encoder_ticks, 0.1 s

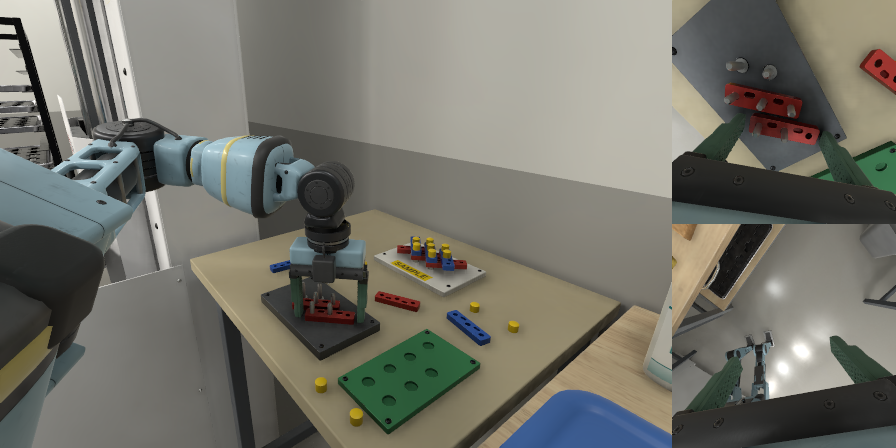R joints 11 126 38 100 -52 99 -150, 415 -379 296, 0 0 -100, 0 -100 0, 110. L joints 88 107 -67 123 95 -82 97, 305 518 33, 0 0 -100, 99 -17 0, 92. Torso joints 405. Base. Camera 317 -4 388, 0 93 -36, 100 -1 -2
2174,3486,2480,3181,1457,3180,342,110,3053,3269,1285,3444,3126,1114,3150,92,405,0,0,2048

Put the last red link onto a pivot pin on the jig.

2175,3486,2480,3181,1456,3180,342,110,3060,3271,1307,3442,3141,1089,3148,92,405,0,0,2048
